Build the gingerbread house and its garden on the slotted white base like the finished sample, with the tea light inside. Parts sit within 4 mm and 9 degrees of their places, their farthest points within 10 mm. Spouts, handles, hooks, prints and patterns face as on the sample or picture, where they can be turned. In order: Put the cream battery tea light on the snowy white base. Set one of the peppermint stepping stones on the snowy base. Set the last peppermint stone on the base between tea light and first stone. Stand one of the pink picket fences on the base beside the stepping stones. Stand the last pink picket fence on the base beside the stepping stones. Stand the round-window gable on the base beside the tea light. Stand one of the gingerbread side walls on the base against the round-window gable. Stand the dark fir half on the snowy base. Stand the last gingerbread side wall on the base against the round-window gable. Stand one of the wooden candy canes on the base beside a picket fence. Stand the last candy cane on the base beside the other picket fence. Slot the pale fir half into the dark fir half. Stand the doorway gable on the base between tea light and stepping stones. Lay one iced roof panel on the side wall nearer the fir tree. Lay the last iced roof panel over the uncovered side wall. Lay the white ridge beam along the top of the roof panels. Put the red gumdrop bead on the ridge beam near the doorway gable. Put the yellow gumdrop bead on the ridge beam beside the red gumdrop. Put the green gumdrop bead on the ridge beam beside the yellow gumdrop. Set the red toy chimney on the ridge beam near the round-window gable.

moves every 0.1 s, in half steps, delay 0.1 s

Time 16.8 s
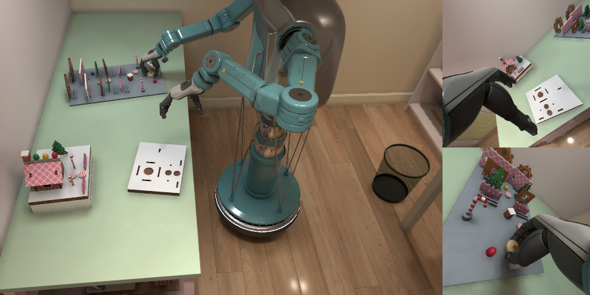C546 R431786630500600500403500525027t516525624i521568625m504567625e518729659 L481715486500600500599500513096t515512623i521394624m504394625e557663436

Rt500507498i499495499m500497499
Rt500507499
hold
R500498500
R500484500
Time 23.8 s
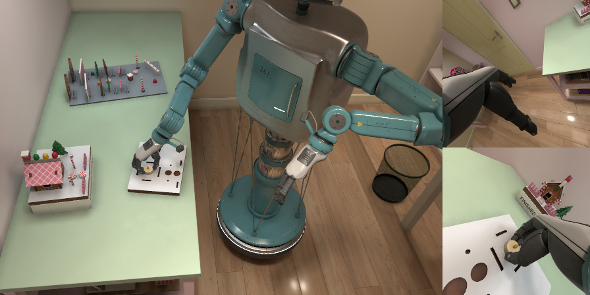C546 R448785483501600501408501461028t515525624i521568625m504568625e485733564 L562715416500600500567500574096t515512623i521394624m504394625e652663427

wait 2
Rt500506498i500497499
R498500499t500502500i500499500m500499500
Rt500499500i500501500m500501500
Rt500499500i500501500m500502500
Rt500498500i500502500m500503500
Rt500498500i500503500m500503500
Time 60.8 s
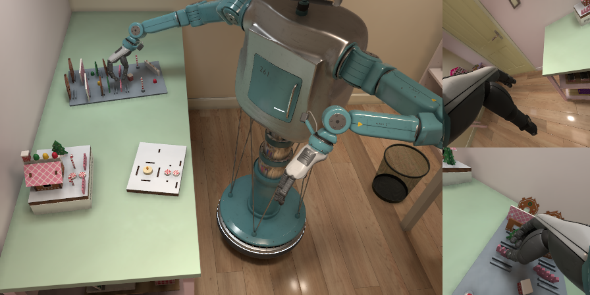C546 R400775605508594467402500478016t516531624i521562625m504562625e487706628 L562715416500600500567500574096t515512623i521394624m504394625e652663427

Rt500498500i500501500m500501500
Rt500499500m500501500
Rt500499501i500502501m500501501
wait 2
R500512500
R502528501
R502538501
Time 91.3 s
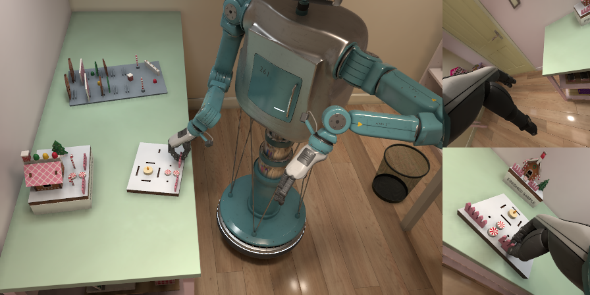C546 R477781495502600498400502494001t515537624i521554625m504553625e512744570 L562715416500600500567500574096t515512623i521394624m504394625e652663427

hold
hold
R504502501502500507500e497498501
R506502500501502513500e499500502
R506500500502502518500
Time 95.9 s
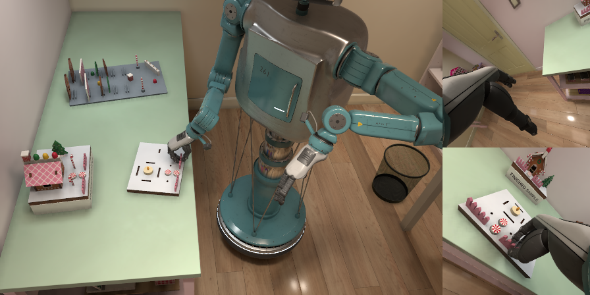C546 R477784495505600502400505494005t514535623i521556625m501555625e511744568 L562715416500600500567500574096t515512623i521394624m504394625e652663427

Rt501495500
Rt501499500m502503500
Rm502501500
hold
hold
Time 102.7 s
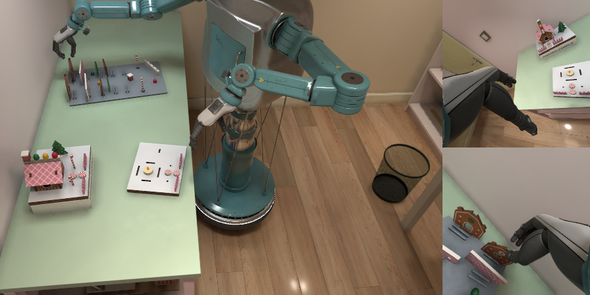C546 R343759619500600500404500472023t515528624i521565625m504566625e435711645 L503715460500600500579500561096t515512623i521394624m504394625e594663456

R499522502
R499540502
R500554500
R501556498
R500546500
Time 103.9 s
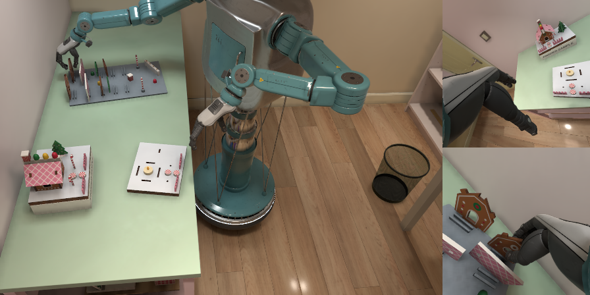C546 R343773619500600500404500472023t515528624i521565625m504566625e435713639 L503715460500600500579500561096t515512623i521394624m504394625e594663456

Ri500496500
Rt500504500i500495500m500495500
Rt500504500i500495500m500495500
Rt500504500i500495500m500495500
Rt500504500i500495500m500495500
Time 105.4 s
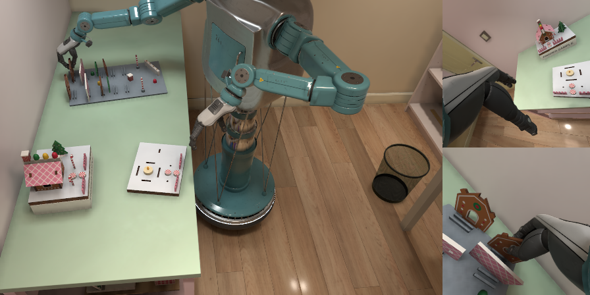C546 R343773619500600500404500472001t515538624i521554625m505555625e435713639 L503715460500600500579500561096t515512623i521394624m504394625e594663456

R500470500
R499454502
R500446500
R500440500
R500438500
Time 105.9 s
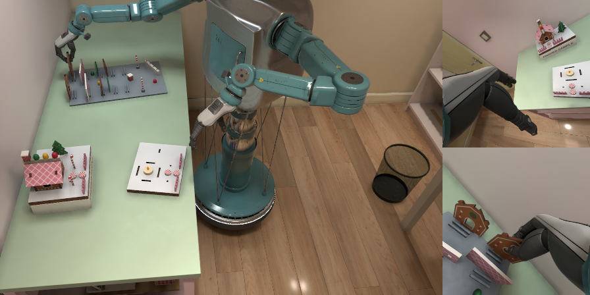C546 R342763619500600500404500472001t515538624i521554625m505555625e435712643 L503715460500600500579500561096t515512623i521394624m504394625e594663456

R500438500
R500438500
R500440500
R500442500
R500454500
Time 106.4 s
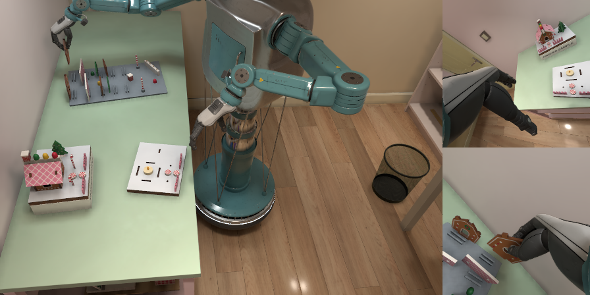C546 R343747619500600500404500472001t515538624i521554625m505555625e434708647 L503715460500600500579500561096t515512623i521394624m504394625e594663456

R500466500
R500482500
R500494500
hold
hold
B499501503
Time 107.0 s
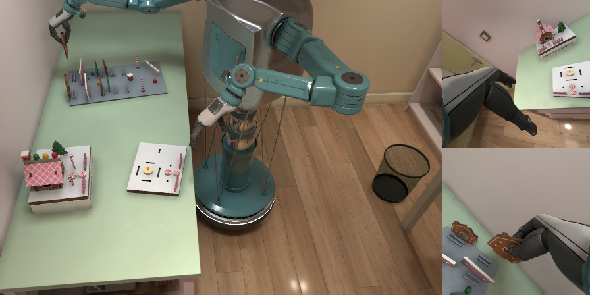C546 R343741619500600500404500472001t515538624i521554625m505555625e433706648 L503715460500600500579500561096t515512623i521394624m504394625e594663456

B496504513
B491508528
B487512542
B483516553
B480518561
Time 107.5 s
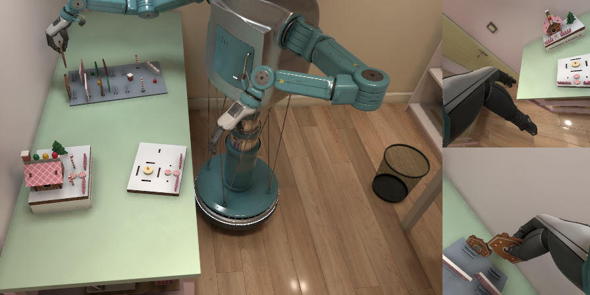C546 R345741603500600500407500464001t515538624i521554625m505555625e433706639 L517715457500600500574500567096t515512623i521394624m504394625e608663460

B478519568
B477519571
B477519570
B478519567
B480517561
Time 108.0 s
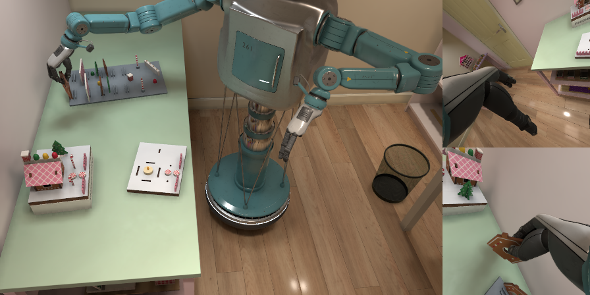C546 R365741547500600500421500439001t515538624i521554625m505555625e438706609 L571715456499600500552500585096t515512623i521394624m504394625e653663482

B483514552
B487511540
B492508527
B497504513
hold
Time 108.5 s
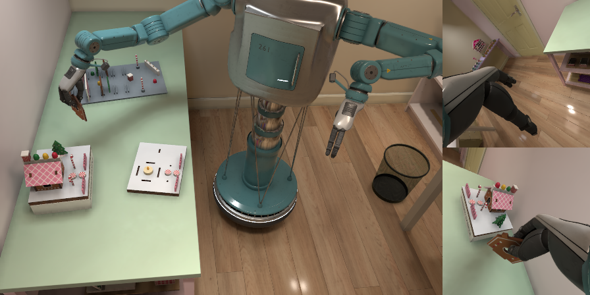C546 R382741519500600500431500427001t515538624i521554625m505555625e445706590 L601715463499600500538500593096t515512623i521394624m504394625e681663504

hold
hold
hold
hold
hold
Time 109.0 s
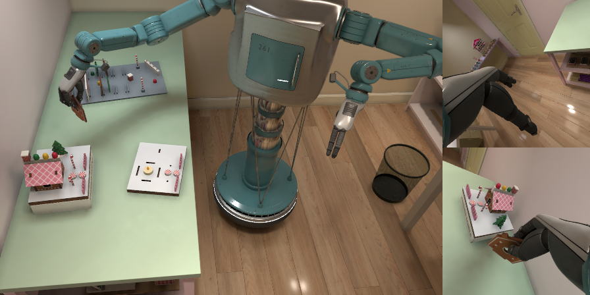C546 R382741519500600500431500427001t515538624i521554625m505555625e446706589 L600715462500600500538500593096t515512623i521394624m504394625e681663504

Rt502511497
hold
hold
hold
R509504493501504498500
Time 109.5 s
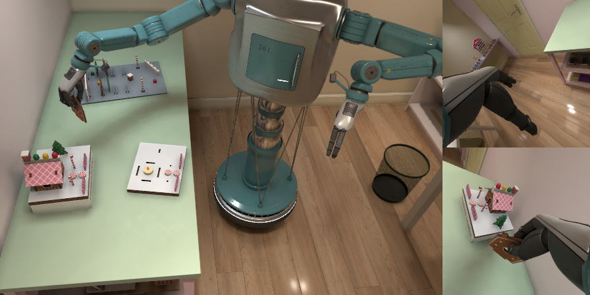C546 R382741519500600500431500427001t516539624i521554625m505555625e446706589 L600715462500600500538500593096t515512623i521394624m504394625e681663504

R521510485501510498500
R538516474501518496500
R552522467503524493500
R562528458504530491500
R568530454506532491500
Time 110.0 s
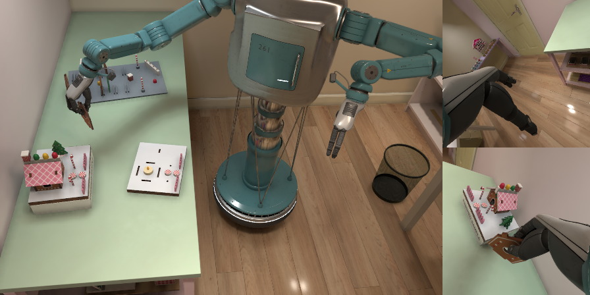C546 R391745513504600501421504438001t516539624i521554625m505555625e448709587 L600715462500600500538500593096t515512623i521394624m504394625e681663504

R571530451505534493500
R571530451503534493500
R570530452504534491500
R570530452504534491500
R571532451504534491500
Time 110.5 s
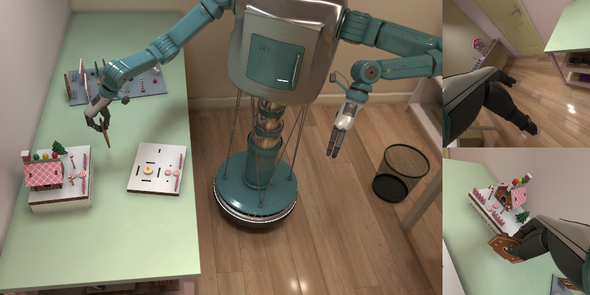C546 R410753500513599502407513466001t516539624i521554625m505555625e456716574 L600715462500600500538500593096t515512623i521394624m504394625e681663504

R570532452506534491500
R570532454506534491500
R567534455504532491500
R561536460503528493500
R552536467502524494500
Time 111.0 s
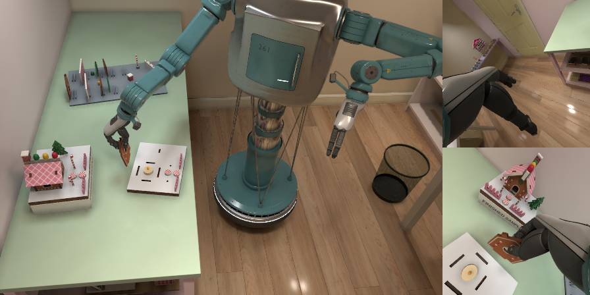C546 R428762487521598501402521496001t516539624i521555625m505555625e468717558 L600715462500600500538500593096t515512623i521394624m504394625e681663504

R532534478501516496500
R513530490
R503518497
hold
hold
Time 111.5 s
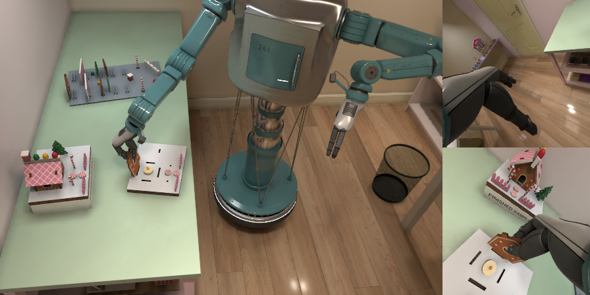C546 R434769483524597500403523505001t516539624i521555625m505555625e474716551 L600715462500600500538500593096t515512623i521394624m504394625e681663504

hold
R497504501499498497500
R497508501
R497510501499498497500
R500510500
R500508500
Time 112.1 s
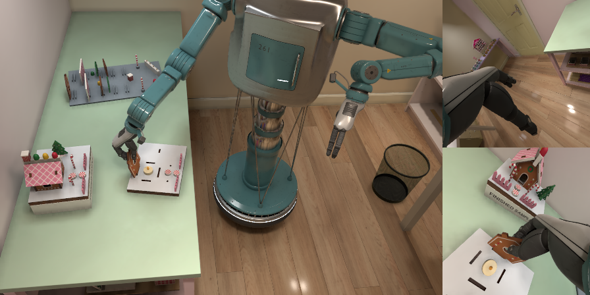C546 R434770483525597499403525504001t516539624i521555625m505555625e474716551 L600715462500600500538500593096t515512623i521394624m504394625e681663504

hold
R498502499
hold
R500500500500500504500
R504500500501500509500
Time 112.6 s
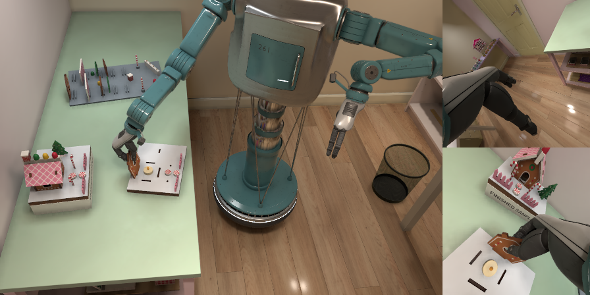C546 R434772484525597499403525504001t516539624i521555625m505555625e474716551 L600715462500600500538500593096t515512623i521394624m504394625e681663504

R512500498502500518500
R518500498501500524500
R522500500500500528500
R522502500501500526500
R515502500500500515500
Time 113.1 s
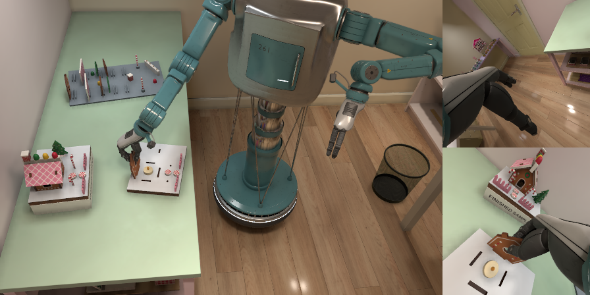C546 R437771483508600500400508504001t516539624i521554625m505555625e477720554 L600715462500600500538500593096t515512623i521394624m504394625e681663504

hold
hold
R500500500500500500500
hold
R500504500t502520491i499488495m500493497
R500508500t504531483i498480491m500489495
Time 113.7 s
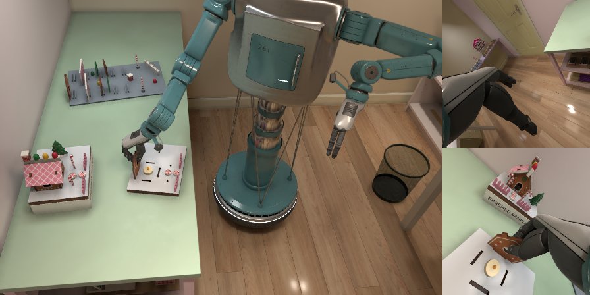C546 R438772483501600500400501504001t516539624i521555625m505555625e479722554 L600715462500600500538500593096t515512623i521394624m504394625e681663504

R500510500t505535480i498477489m500488494
R500512500
R500512500i498476488
R501512503
hold
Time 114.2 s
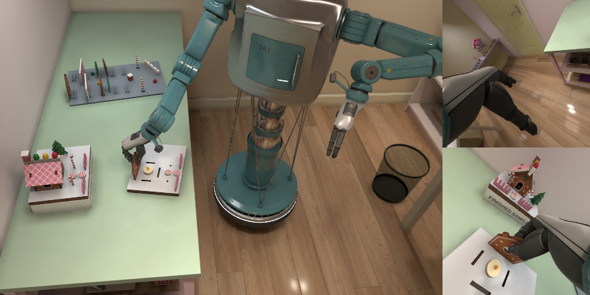C546 R438773483501600500400501504000t515540623i520554625m503555625e479722554 L600715462500600500538500593096t515512623i521394624m504394625e681663504

hold
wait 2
R502504501t502518493i499487495m501494497
R502500501500500500500t499500500i500499500m500499500
Rt500499500i500501500m500501500
Rt500499500i500502500m500502500
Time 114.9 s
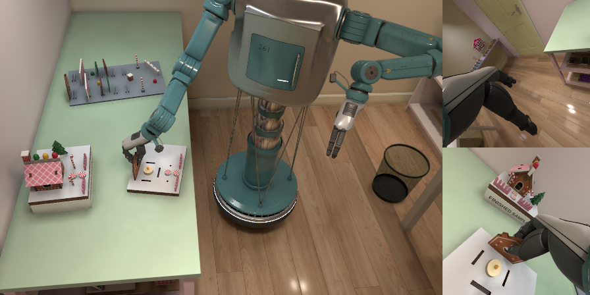C546 R438773483501600499400501504002t515538624i521555626m503555625e479722554 L600715462500600500538500593096t515512623i521394624m504394625e681663504

Rt500499499i500502499m500503499
R500500500i500503500m500503500
Rt500492500i500509500m500508500
Ri500507500
Rm501505500
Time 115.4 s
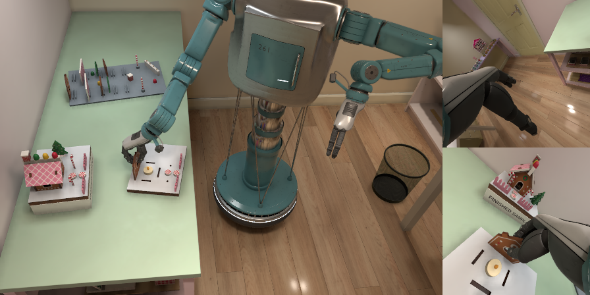C546 R438773483501600500400501504013t515533624i521562625m503562625e479722554 L600715462500600500538500593096t515512623i521394624m504394625e681663504

hold
hold
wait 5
R500484500t500499500i500501500m500501500
R500466500
R500450500e484492502
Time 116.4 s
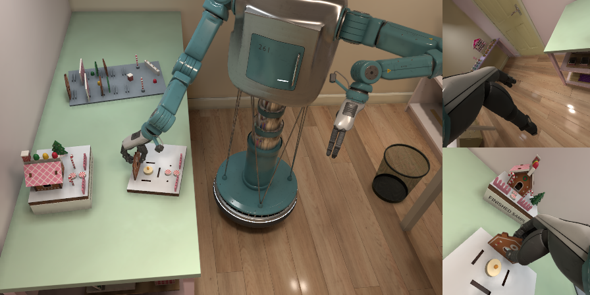C546 R438772483501600499400501504020t515529624i521565625m504565625e479722554 L600715462500600500538500593096t515512623i521394624m504394625e681663504

R500440500
R497434503
R495434507
R489436522
R480442539500496500500
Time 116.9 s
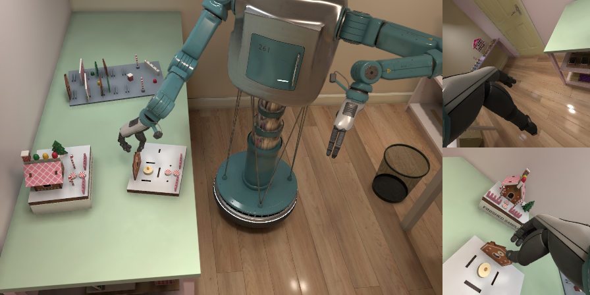C546 R438756484501600499400501504022t515529624i521565625m504566625e475720555 L600715462500600500538500593096t515512623i521394624m504394625e681663504

R468462560500494500500
R459480576501494498500
R455496588503494499500
R453508591502492501500
R451516592500492500500e466512598
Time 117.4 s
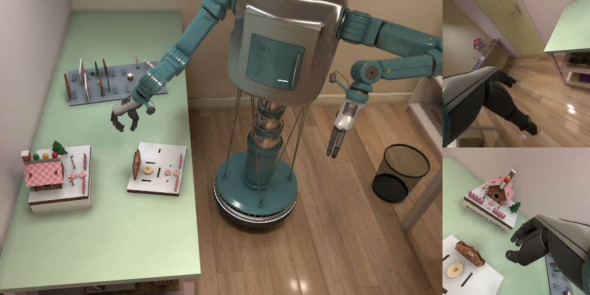C546 R429747500501600499400501499022t515529624i521565625m504566625e467723569 L600715462500600500538500593096t515512623i521394624m504394625e681663504

R450516594500492500500
R450516594502492501500
R452516595500492500500
R452516595500494500500
R450516594500494500500
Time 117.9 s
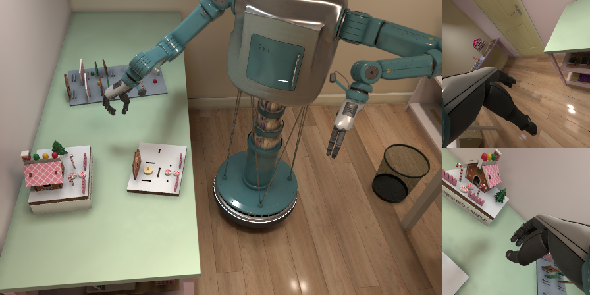C546 R417752526501600499400501491022t515529624i521565625m504566625e460725596 L600715462500600500538500593096t515512623i521394624m504394625e681663504

R450516594502492501500
R450516594502492501500
R452516595500492500500
R452516595500492500500
R452516595502494501500
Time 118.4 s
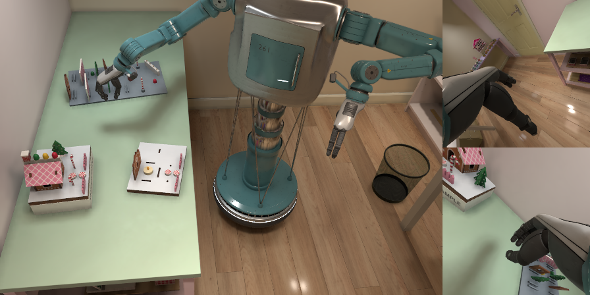C546 R404756551501600500401501484022t515529624i521565625m504566625e461721620 L600715462500600500538500593096t515512623i521394624m504394625e681663504

R450516594502494501500
R450516594500492500500
R452518595500492500500e515478549
R453518593499492502500
R452518589501494503500
